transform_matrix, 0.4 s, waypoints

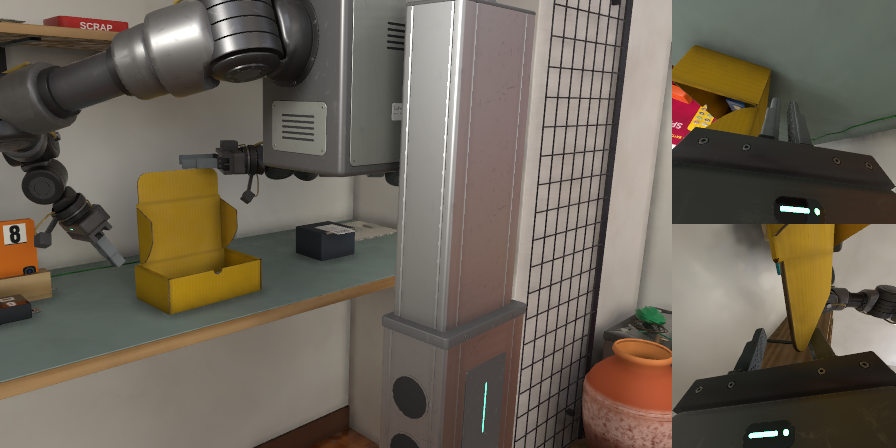R 569 55 270, 41 91 0, -91 41 -3, 52. L 558 231 80, -8 -57 -82, 99 2 -11, 12. Base. Camera -597 725 415, 70 -68 -21, -69 -72 2
right matrix: 0.029 -0.913 0.408 0.569 -0.016 0.407 0.913 0.055 -0.999 -0.033 -0.003 0.270; gripper: 0.052
left matrix: -0.072 0.994 -0.079 0.558 0.825 0.015 -0.565 0.231 -0.561 -0.106 -0.821 0.080; gripper: 0.012
base: 0.000 0.000 0.000

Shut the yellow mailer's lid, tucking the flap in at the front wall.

right matrix: 0.046 -0.912 0.409 0.550 -0.016 0.408 0.913 0.055 -0.999 -0.048 0.004 0.265
left gripper: 0.000
